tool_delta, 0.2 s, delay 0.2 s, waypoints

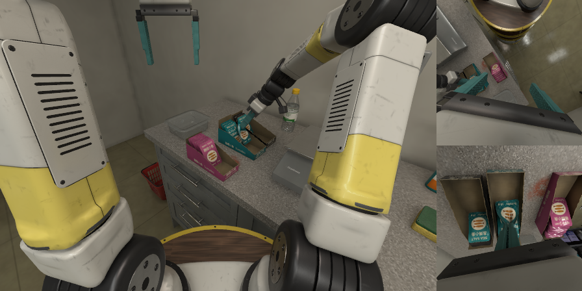R 108 394 723, -43 87 26, -53 0 -85, 2. L -118 104 547, 0 100 0, -100 0 -2, 110. Camera 510, 0 57 82, 100 0 0

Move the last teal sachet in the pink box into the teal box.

R499497534499500499540 L500500500
